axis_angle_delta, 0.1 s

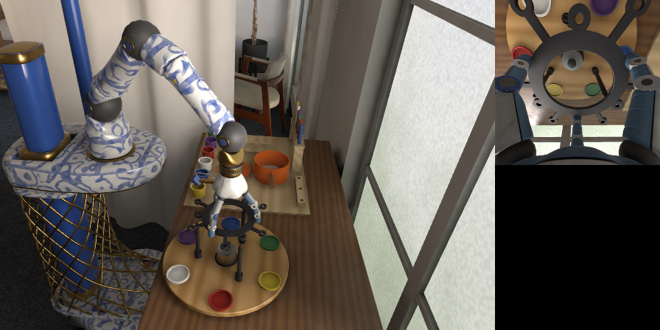R 490 -274 170, -1 0 -100, 49 87 0, 142, tips 0 -79 147, 71 39 146, -68 38 147. Base. Camera 555 -1045 840, -2 84 -54, 100 6 5

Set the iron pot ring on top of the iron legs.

position: -0.1 -1.7 -0.3; rotation: -0.86 -0.48 -0.16 0.5; gripper: 12.8; thumb: 0.1 5.3 0.0; index: -7.4 -4.2 -1.3; middle: 7.3 -3.5 -1.2
